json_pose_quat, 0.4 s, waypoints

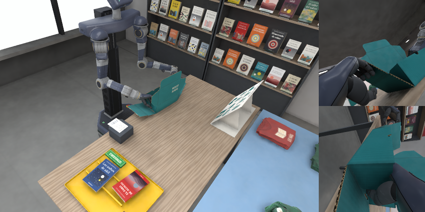R 526 -135 19, 67 4 -74, 7 99 12, 0, tips 16 42 122, 21 54 126, 3 53 126, -13 54 120, -28 53 109. L 483 194 66, 57 -71 -41, -26 32 -91, 31, tips 9 -29 122, 21 -75 125, 4 -75 125, -12 -76 122, -27 -78 109. Base. Camera 1273 -1070 1088, -44 61 -66, 77 63 7
{"right": {"position": [0.526, -0.135, 0.019], "rotation": [0.357, 0.053, 0.932, 0.044], "gripper": 0.000, "thumb": [0.016, 0.042, 0.122], "index": [0.021, 0.054, 0.126], "middle": [0.003, 0.053, 0.126], "ring": [-0.013, 0.054, 0.120], "little": [-0.028, 0.053, 0.109]}, "left": {"position": [0.483, 0.194, 0.066], "rotation": [0.180, -0.279, 0.792, -0.512], "gripper": 0.031, "thumb": [0.009, -0.029, 0.122], "index": [0.021, -0.075, 0.125], "middle": [0.004, -0.075, 0.125], "ring": [-0.012, -0.076, 0.122], "little": [-0.027, -0.078, 0.109]}, "base": [0.000, 0.000, 0.000]}

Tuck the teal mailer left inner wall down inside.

{"right": {"position": [0.525, -0.133, 0.007], "rotation": [0.362, 0.049, 0.930, 0.042], "thumb": [0.020, 0.071, 0.107], "index": [0.019, 0.033, 0.116], "middle": [0.004, 0.043, 0.120], "ring": [-0.012, 0.054, 0.120], "little": [-0.027, 0.053, 0.109]}, "left": {"position": [0.491, 0.134, 0.087], "rotation": [0.134, -0.210, 0.816, -0.522], "gripper": 0.042, "thumb": [0.014, -0.019, 0.124]}}
